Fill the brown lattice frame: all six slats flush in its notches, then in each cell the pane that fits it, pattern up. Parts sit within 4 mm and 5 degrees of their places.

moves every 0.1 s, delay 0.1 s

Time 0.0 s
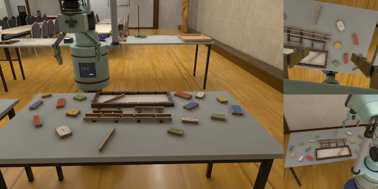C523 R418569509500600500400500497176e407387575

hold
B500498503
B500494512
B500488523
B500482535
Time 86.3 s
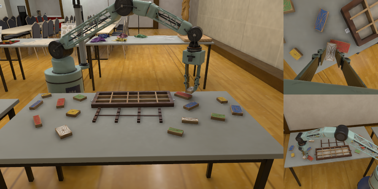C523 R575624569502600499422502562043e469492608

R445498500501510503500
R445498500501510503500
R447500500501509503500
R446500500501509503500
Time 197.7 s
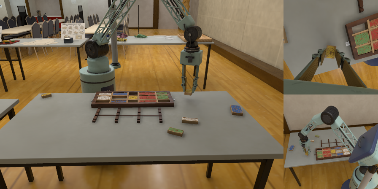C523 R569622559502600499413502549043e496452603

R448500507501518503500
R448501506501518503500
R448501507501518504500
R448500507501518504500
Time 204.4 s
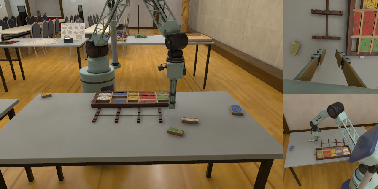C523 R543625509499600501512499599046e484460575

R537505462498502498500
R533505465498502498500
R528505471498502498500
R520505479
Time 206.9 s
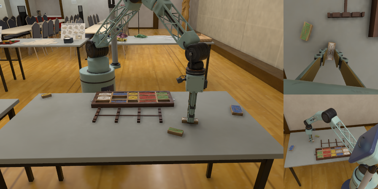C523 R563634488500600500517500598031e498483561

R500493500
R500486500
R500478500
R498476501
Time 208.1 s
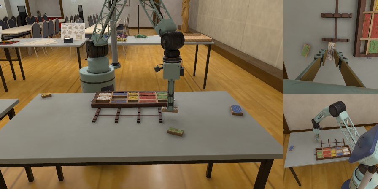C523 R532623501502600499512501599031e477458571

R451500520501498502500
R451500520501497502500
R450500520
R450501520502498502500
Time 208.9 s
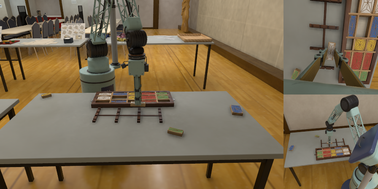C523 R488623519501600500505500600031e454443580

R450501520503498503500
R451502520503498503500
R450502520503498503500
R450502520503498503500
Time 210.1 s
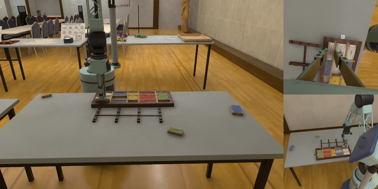C523 R437626540498600507498493600031e428435584

R500501499501499501500
R500501500
R500500500
hold
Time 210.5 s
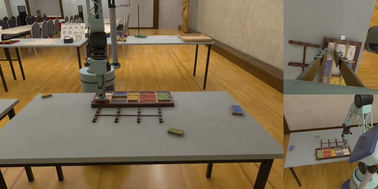C523 R437626539497600508498492600031e428436583

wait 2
R501501500
R501503500
R502505500
R502504499
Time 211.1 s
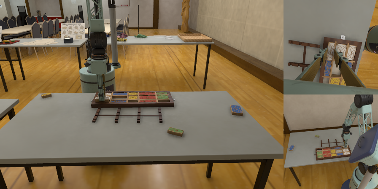C523 R438627539497600508498492600031e429436582

R503502498
R502502498498500499500
R500504500496500498500
R499505502495500497500
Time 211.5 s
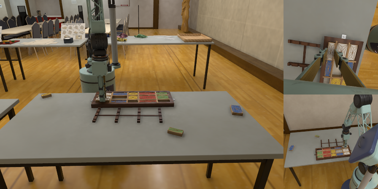C523 R439628539497600506498494600031e429436582

R499505502496501498500
R499504501497500499500
R499503501
R499502501500500500510
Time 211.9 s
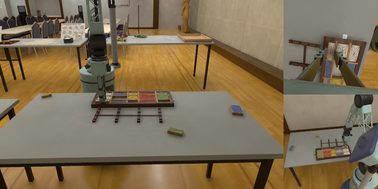C523 R438630539500600500498500600031e428436582

R500501500500500500509
hold
hold
hold
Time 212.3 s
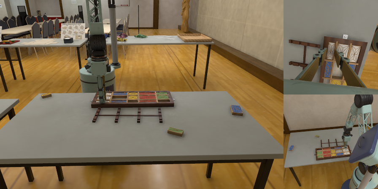C523 R438631539500600500498500600040e428436582

hold
R500496500
R498492501500500500506
R488492504500498500500
R476495507500496500500
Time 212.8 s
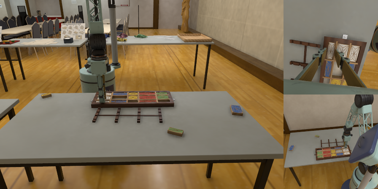C523 R437628540500600499497501600041e426434585

R464495511500494500500
R455495513500492500500
R450496515500491500500
R450498515501492501500
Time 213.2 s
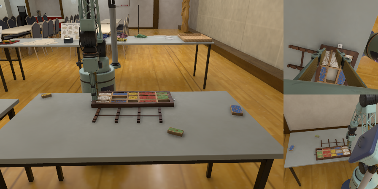C523 R420626545502600499487501599046e414431589

R450498516501492502500
R450499515500491503500
R450500516500491503500
R451501516501491503500
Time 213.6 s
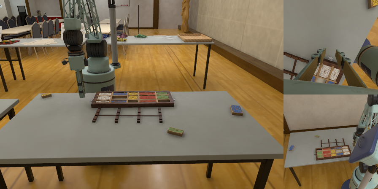C523 R401626550503600499476502597046e403430592

R450500516501492503500
R450500516501492503500
R450500517501491503500
R450501516501491503500
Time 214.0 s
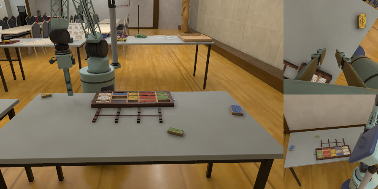C523 R377626558503600498461503592046e386430597

R451501517501491503500
R450502517502491503500
R450502517502492503500
R450504516501492503500
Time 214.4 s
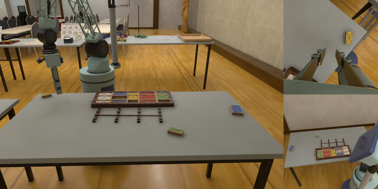C523 R356626565503600498449503586046e373431601

R456505515501492503500
R463505512502493503500
R474504509502496504500
R484503506501498503500
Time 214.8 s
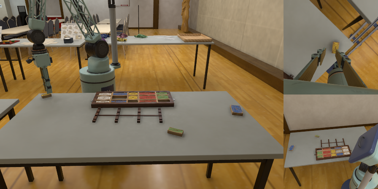C523 R338628570503600499440503580046e362433603

R493501503
R497501501501499502500
hold
hold
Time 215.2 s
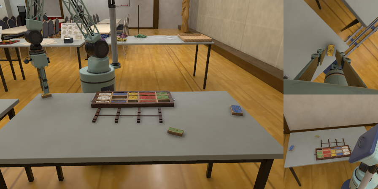C523 R335628572501600499439501579046e361433604

R500505499
R500509499
R500511499
R500510500
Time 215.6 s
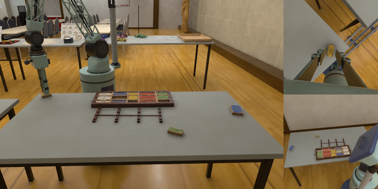C523 R335631571500600500439501579046e360434601

R500509500
R500505501
hold
R500501500
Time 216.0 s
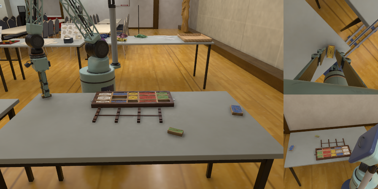C523 R335634572500600500439500579046e358437598

hold
R500500500500500500475
hold
hold
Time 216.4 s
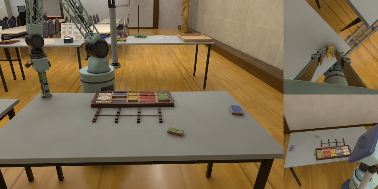C523 R335634572500600500439501579046e358437598

hold
hold
hold
hold
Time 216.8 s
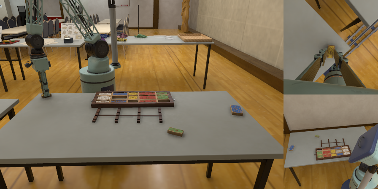C523 R335634572500600500439501579031e358437598

hold
R500494500
R500487500
R500479500
R502477499
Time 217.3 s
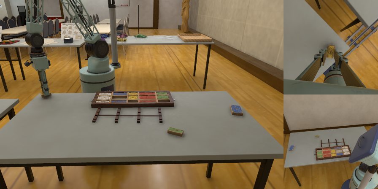C523 R335631572500600499439501579031e360435601

R513484496501502500500
R525494491501503500500
R539497486500505500500
R549497485499506499500
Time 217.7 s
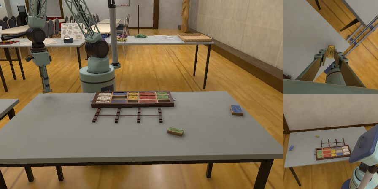C523 R340625570499600500441499581031e368431605

R553498484499506498500
R553498485499506497500
R553499486499506497500
R552499486499506497500
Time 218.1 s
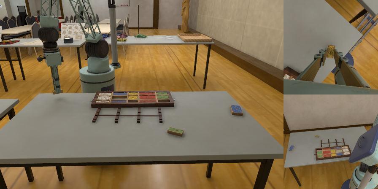C523 R365623562497600500450498587031e386428600

R552500486500506496500
R552500487500506496500
R553501487499506496500
R553501488499506497500
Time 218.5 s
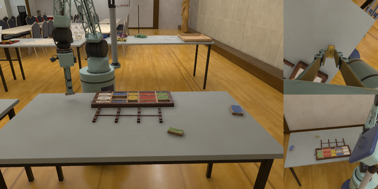C523 R387623556497600501458498591031e400428597

R553501489499506497500
R553501489500506497500
R552501490500506497500
R551501490501506497500
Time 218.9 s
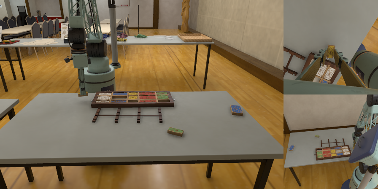C523 R410623551496600500467499594031e414429594

R552501491501506497500
R554501490501506498500
R555501491501507498500
R556502491502507498500
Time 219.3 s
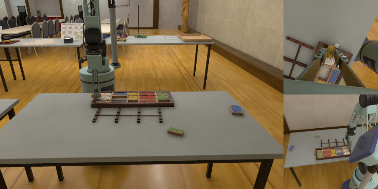C523 R433623547495600501476498597031e428431592

R556502492502507498500
R556502492502507498500
R556503493501506498500
R557504493501506498500
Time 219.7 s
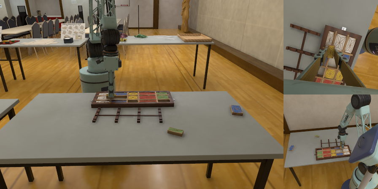C523 R454624544494600504486495599031e439434589

R555504493501506498500
R548504494502506498500
R539504496502505498500
R527504497
